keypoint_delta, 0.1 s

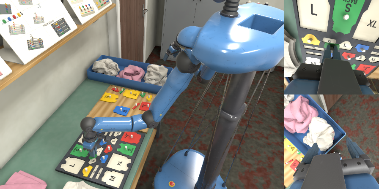R 238 878 1603, -26 91 34, 80 0 60, 94. L -241 1038 796, 1 100 0, 30 0 95, 11. Base. Camera 1105, 2 62 79, 100 -2 0

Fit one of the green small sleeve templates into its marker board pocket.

R500500500 L494502493495501489501501510 B500500500
